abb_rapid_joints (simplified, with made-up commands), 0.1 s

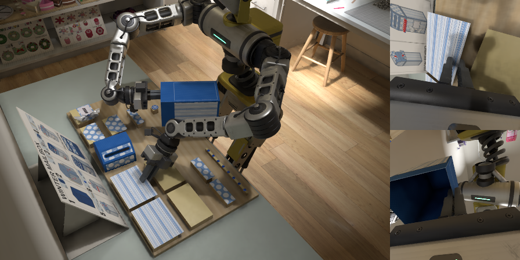R joints 89 16 -123 69 6 99 58, 335 -9 165, -87 50 -1, -50 -87 0, 2. L joints 93 44 -119 103 -137 51 -7, 551 204 43, 61 0 -79, -79 1 -61, 12. Torso joints 380. Base. Camera 854 924 1018, -41 -59 -70, -83 56 2
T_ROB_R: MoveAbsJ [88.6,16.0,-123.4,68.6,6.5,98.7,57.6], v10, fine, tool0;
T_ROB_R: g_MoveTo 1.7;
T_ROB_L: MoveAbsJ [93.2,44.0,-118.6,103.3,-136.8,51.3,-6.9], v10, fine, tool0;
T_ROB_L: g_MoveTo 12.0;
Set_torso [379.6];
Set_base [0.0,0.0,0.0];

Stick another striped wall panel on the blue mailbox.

T_ROB_R: MoveAbsJ [88.5,16.0,-123.4,68.6,6.5,98.8,57.5], v10, fine, tool0;
T_ROB_R: g_MoveTo 0.0;
T_ROB_L: MoveAbsJ [93.3,44.0,-118.5,103.1,-136.7,51.3,-7.0], v20, fine, tool0;
T_ROB_L: g_MoveTo 0.3;
